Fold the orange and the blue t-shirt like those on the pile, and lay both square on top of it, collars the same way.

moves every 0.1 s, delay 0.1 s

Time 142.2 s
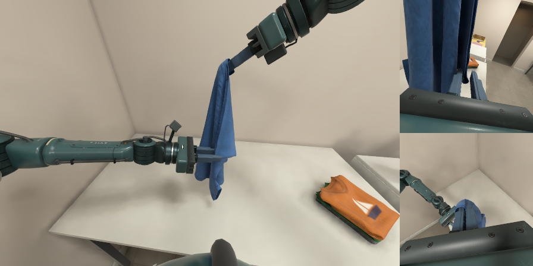C535 R514513341431562537547500588003e598483262 L516572326598517511512500401018e392546297 E508535

L500500500
hold
hold
L500500500500500500495
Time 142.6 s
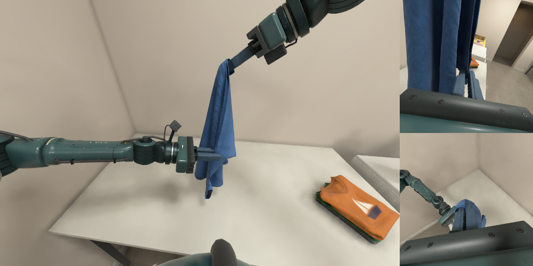C535 R514513341431562537547500588003e598483262 L516572326598517511512500401008e392546297 E508535

hold
hold
hold
hold
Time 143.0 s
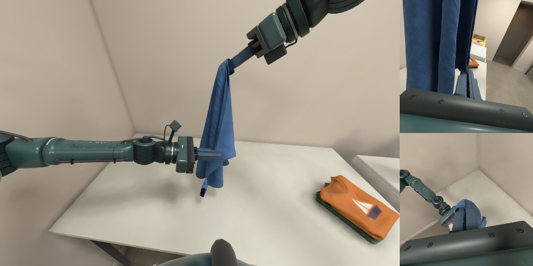C535 R514513341431562537547500588003e598483262 L516572326598517511512500401002e392546297 E508535

hold
hold
hold
hold
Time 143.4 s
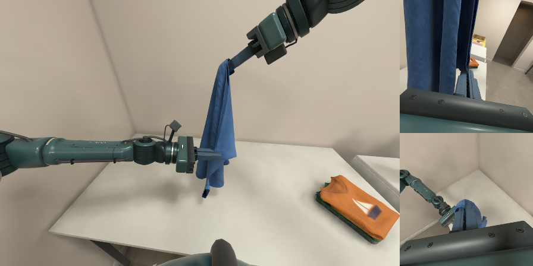C535 R514513341431562537547500588003e598483262 L516572326598517511512500401002e392546297 E508535

hold
R504500500502500499500 L491497501501499503500
R507501500503500497500e506503497 L481494502503498505500
R509501498504499496500e507504497 L477492503504498506500
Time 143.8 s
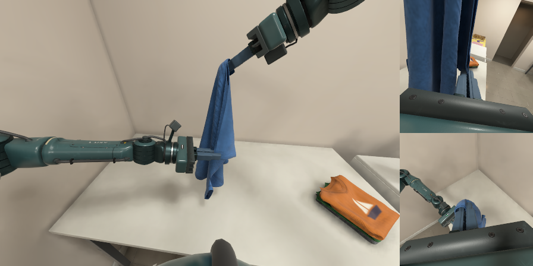C535 R515513341431562537547499588003e598483261 L515572326598519512512500401002e391544296 E508535

R509501498504499496500e507504497 L479492502503498507500
R509502499504499497500e507503497 L480491503503498507500
R509503499504500497500e508504497 L481491503504498506500
R509503499504500496500e508504497 L482491504504498506500
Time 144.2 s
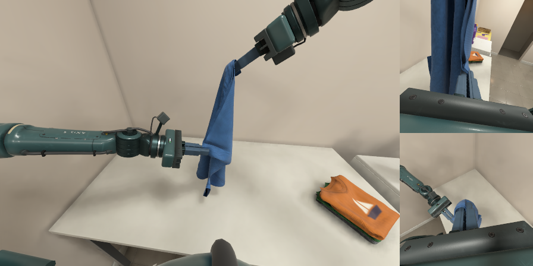C535 R519513341434563540546491588003e602484260 L505568327595527516515507401002e386531290 E508535

R510502499504500496500e507504497 L482490503504498507500
R510503498503499496500 L484490503503498507500
R510503498503499496500 L486490503503498507500
R510503499504499494500e505502495 L488489502505498508500
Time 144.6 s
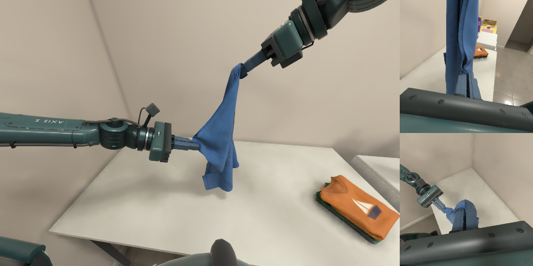C535 R523515341437564544545484588003e605486259 L498564328591535521517514402002e384520284 E508535

R510504498504500492500e505503497 L489489502506498510500
R509504498504500492500e503501496 L490489503505498511500e504473487
R509504498503500493500e502500496 L491489503505498510500e501485488
R509504498503499493500e504502497 L490490504505498510500e499490489
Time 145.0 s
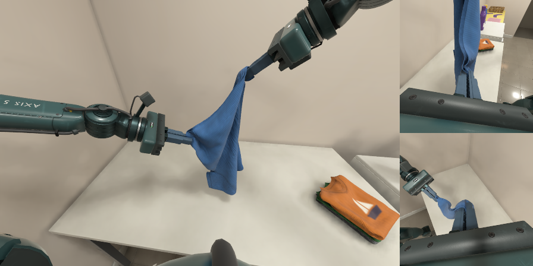C535 R527516340443567547542474587003e606487257 L493559329585546526517523404002e385507278 E508535

R509505497503499492500e504502497 L490489505505497511500e500488489
R510506497504499491500e504501496 L490486506506497512500e502486489
R511506496504500491500e505503497 L490486506506497512500e504483489
R511507496504500491500e506503496 L490486506506497512500e505483489
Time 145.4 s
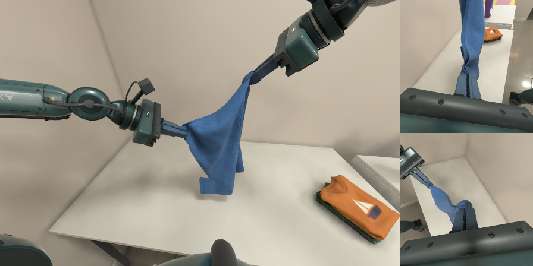C535 R531518339451571551538465586003e608487256 L488554331576556533516533407002e386503273 E508535

R511508496504500491500e505503496 L490485506506497512500e506484491
R511508495504499491500e506504497 L491484507506497512500e506486492
R511508495504499491500e506505496 L492484507506497512500e506488495
R512509495504499491500e506504496 L493484507506497512500e506490497
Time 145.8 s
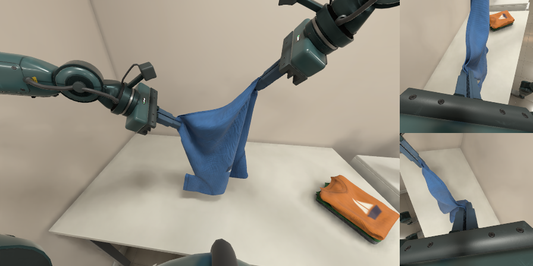C535 R536521337460574555533455583003e611489254 L484548334563566541513543411002e388496269 E508535

R512509495503500491500e507505497 L493483508506498512500e506491498
R512509495503500492500e507506497 L494482508506498512500e507491500
R512510495504499492500 L495482508506497511500e508492501
R512510494504499491500 L496482508506497512500e510490502
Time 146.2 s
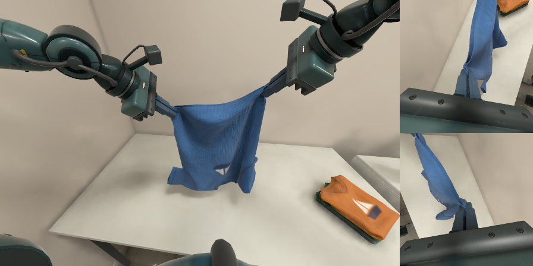C535 R541525335469575559526447581003e613491253 L481540337550572549508552415002e391492269 E508535

R512511494504499491500e507506497 L496481508506497512500e511491504
R509509495503500493500e508509501 L498485506505498510500e509493504
R505505498501500496500 L499492503
hold
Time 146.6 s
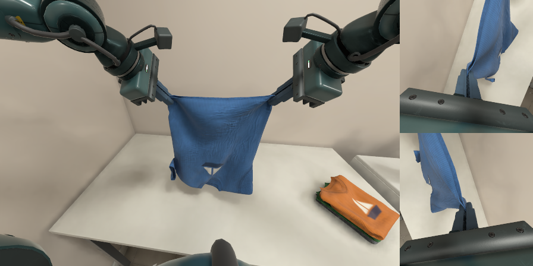C535 R546529333477574563519440578003e616494251 L480533340537574556502559419002e395489270 E508535

hold
L500500500
hold
hold
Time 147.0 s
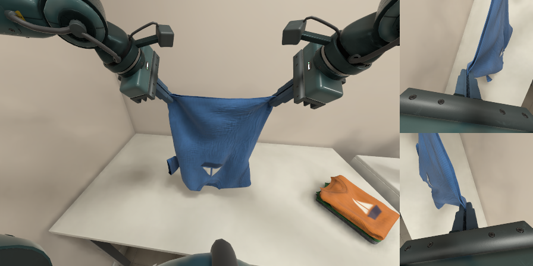C535 R546530333479575563518440578003e616494251 L479532341535575557501560420002e395489270 E508535

hold
hold
hold
hold
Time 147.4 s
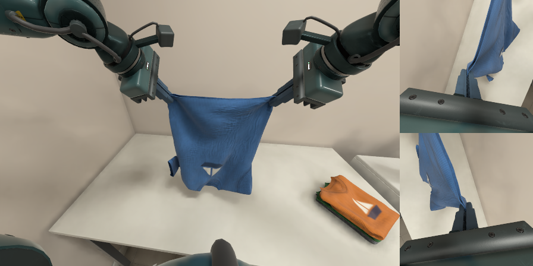C535 R546530333479575563518440578003e616494251 L480532341535575557501560420002e395489270 E508535

hold
hold
hold
hold
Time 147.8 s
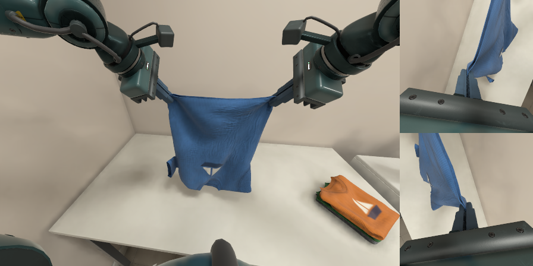C535 R546530333479575563518440578003e616494251 L480532341535575557501560420002e395489270 E508535

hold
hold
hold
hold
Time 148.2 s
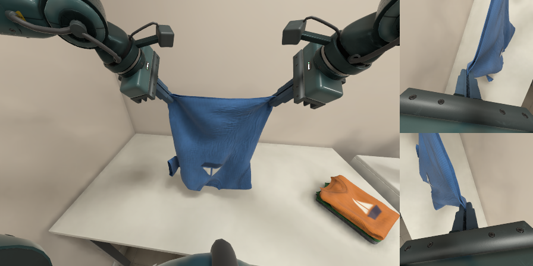C535 R546530333479575563518440578003e616494251 L480532341535575557501560420002e395489270 E508535

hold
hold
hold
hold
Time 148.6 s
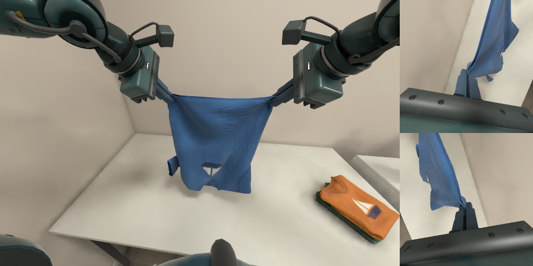C535 R546530333479575563518440578003e616494251 L480532341535575557501560420002e395489270 E508535

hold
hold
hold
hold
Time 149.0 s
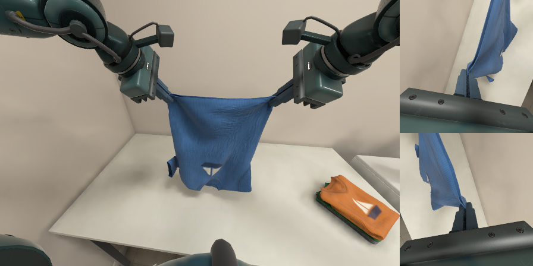C535 R546530333479575563518440578003e616494251 L480532341535575557501560420002e395489270 E508535

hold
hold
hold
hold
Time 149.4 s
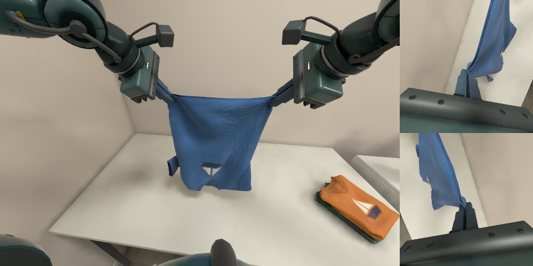C535 R546530333479575563518440578003e616494251 L480532341535575557501560420002e395489270 E508535

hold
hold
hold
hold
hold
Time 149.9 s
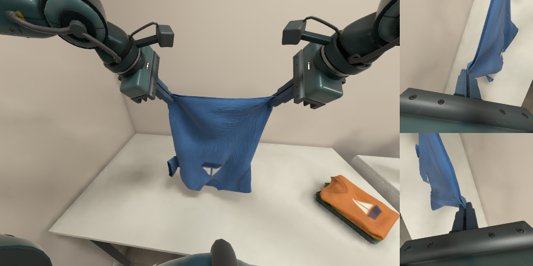C535 R546530333479575563518440578003e616494251 L480532341535575557501560420002e395489270 E508535

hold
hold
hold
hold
R493500496498504504500 L494500509503504505500e498506506
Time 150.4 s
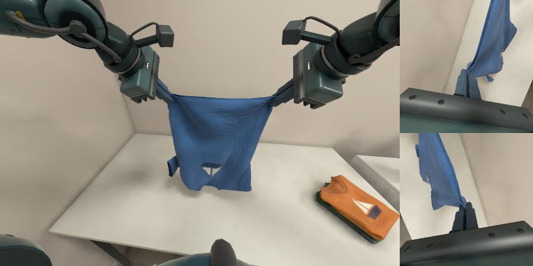C535 R546530333479575563518440578003e616494251 L480532341535575557501560420002e395489270 E508535

R485500492496508509500 L488500518505507510500e496512513
R480500491495509510500 L485501523505508512500e497514516
R480500491495509510500 L486500522504508511500e498513515
R480499491494509510500 L488499522504509512500e500512514
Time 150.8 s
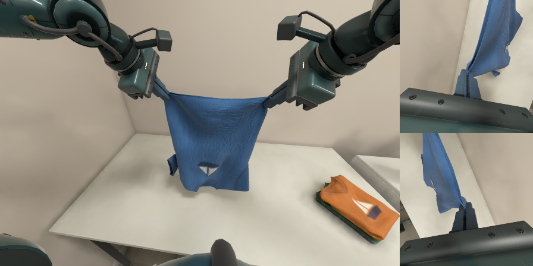C535 R541530331477576561530446578003e614492252 L476533346531576558488563423002e394492275 E508535

R480499491494509511500 L490499521505509512500e501510514
R479500491494509511500 L491500520505509512500
R478500491494509510500 L491500520504509511500
R478500491494509510500 L492500519504509511500
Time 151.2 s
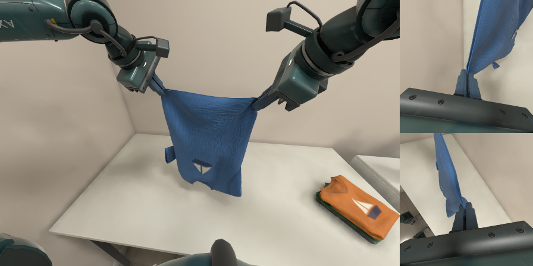C535 R533530326473577558548459577003e610488253 L471533355525577558467564430002e395497280 E508535

R478499492494509510500 L493500518504509512500
R477500491494509510500 L494499518504508512500
R476500491494509510500 L495499517503508512500
R476500491493509509500 L496500516503509512500
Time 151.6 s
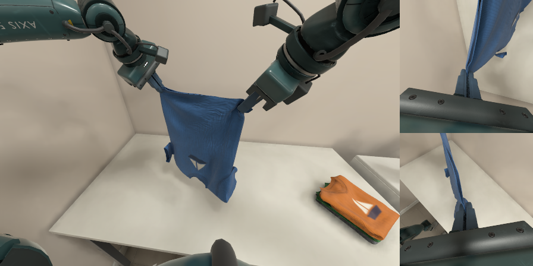C535 R523530323470578554563474573003e605484255 L468533363519578559448559439002e398497284 E508535

R476499492493509509500e482489502 L497500515503509512500
R475499492493509509500 L497500515503509512500
R475500491493510510500 L498499513503509512500
R474500491493510510500 L499499512502509512500
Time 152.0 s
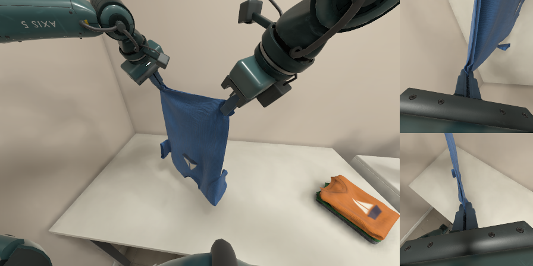C535 R514530319467579551574488567003e598480256 L466533369514579560432552448002e402496287 E508535

R474499492493509509500 L500500511502509512500
R473499493493509509500 L500500511502509512500e512495505
R474500493492509509500 L500500510501509512500
R474500494492509509500 L502499509501509512500
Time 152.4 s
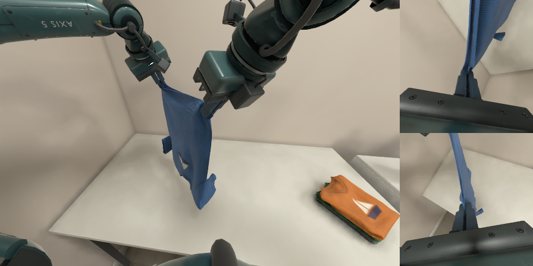C535 R502530315462580547584507554003e590476258 L466533375507579560416538461002e406495290 E508535

R474499495492509509500 L503500508500509512500
R473500495492509508500 L502500508500509513500
R473500496492509508500 L503500508500509512500
R473500497492510508500 L503500506499509512500
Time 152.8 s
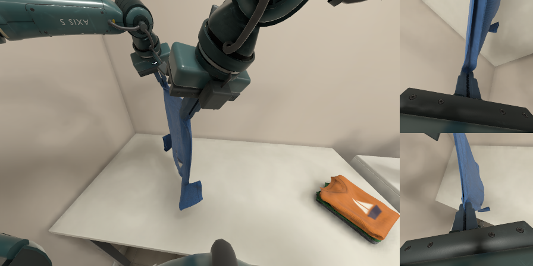C535 R492530313459580543588522543003e582474260 L466532378502580560407524471002e411494293 E508535

R473500497492510508500 L504500505499509512500
R473499498492509508500 L505500505499510512500
R473499499492509509500 L505500504498509512500
R473500500491509508500 L505500503498509512500
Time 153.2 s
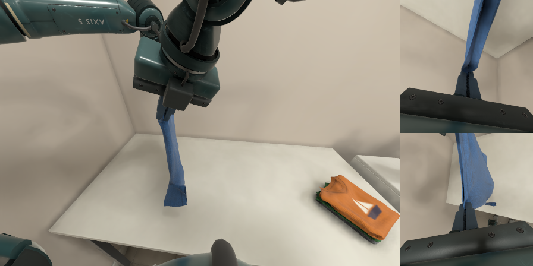C535 R479530311455581539589538524003e572472262 L468532381495581559401504486002e417493296 E508535

R474500501491509508500e477499503 L505500502498509512500
R473500501491509508500e477499503 L506499501498510512500
R475499501492509507500e480501505 L506500500497509512500
R485500501495506504500 L504500500498505507500
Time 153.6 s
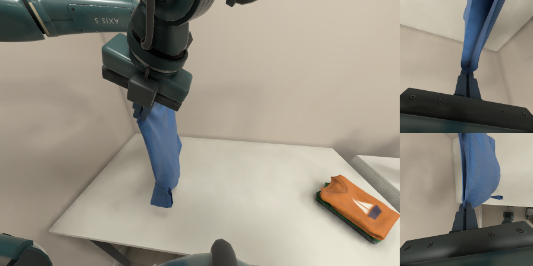C535 R469530311451580535587549508003e563472264 L470532382489582557401489498002e423492298 E508535

hold
hold
hold
hold
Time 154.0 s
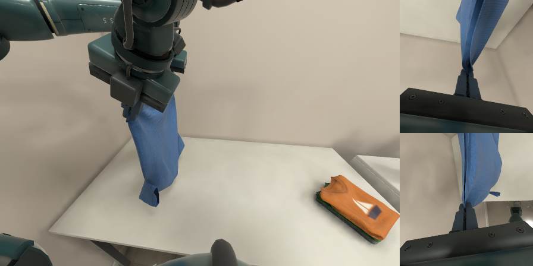C535 R464530311450580533585553499003e559473265 L472533382486582555402480505002e425492298 E508535

hold
hold
hold
hold
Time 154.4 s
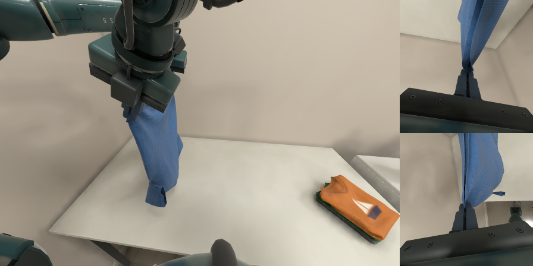C535 R464530311450580533585553499003e560473265 L472533382486582556402480505002e425492298 E508535

hold
hold
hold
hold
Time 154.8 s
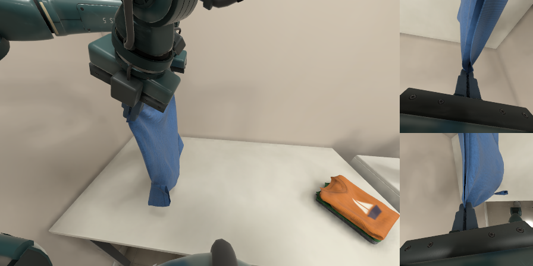C535 R464530311450580533585553499003e560473265 L472533382486582556402480505002e425492298 E508535

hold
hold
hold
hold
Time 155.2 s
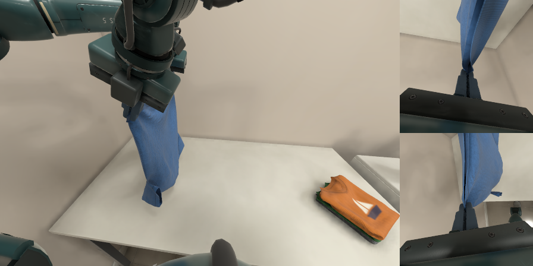C535 R464530311450580533585553499003e560473265 L472533382486582556402481505002e425492298 E508535

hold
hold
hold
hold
